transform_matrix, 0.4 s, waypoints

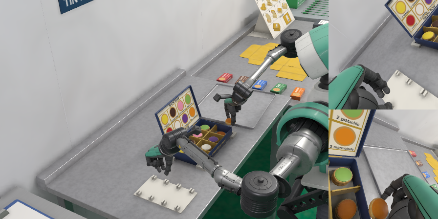R 460 -133 68, 0 0 -100, 70 -72 0, 25, tips 15 19 124, 16 74 125, 6 44 67, -10 41 59, -22 40 53. L 486 360 130, 0 -1 -100, -93 36 0, 14, tips 15 -32 124, 23 -62 126, 7 -61 125, -10 -40 66, -21 -39 59. Base. Camera -230 1365 1089, 49 -71 -50, -84 -53 -7
right matrix: 0.719 0.695 -0.002 0.460 0.695 -0.719 -0.003 -0.133 -0.004 0.000 -1.000 0.068; gripper: 0.025; thumb: 0.015 0.019 0.124; index: 0.016 0.074 0.125; middle: 0.006 0.044 0.067; ring: -0.010 0.041 0.059; little: -0.022 0.040 0.053
left matrix: -0.358 -0.934 0.002 0.486 -0.934 0.358 -0.007 0.360 0.006 -0.004 -1.000 0.130; gripper: 0.014; thumb: 0.015 -0.032 0.124; index: 0.023 -0.062 0.126; middle: 0.007 -0.061 0.125; ring: -0.010 -0.040 0.066; little: -0.021 -0.039 0.059
base: 0.000 0.000 0.000

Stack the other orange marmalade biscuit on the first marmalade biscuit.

right matrix: 0.642 0.767 0.000 0.485 0.767 -0.642 0.001 -0.084 0.000 -0.001 -1.000 0.067; gripper: 0.010; thumb: 0.016 0.024 0.123; index: 0.016 0.069 0.125; ring: -0.010 0.040 0.061; little: -0.021 0.041 0.053
left matrix: -0.367 -0.930 0.006 0.485 -0.930 0.367 -0.006 0.359 0.003 -0.008 -1.000 0.130; gripper: 0.015; index: 0.023 -0.061 0.126; middle: 0.007 -0.062 0.125
base: 0.000 0.001 0.000
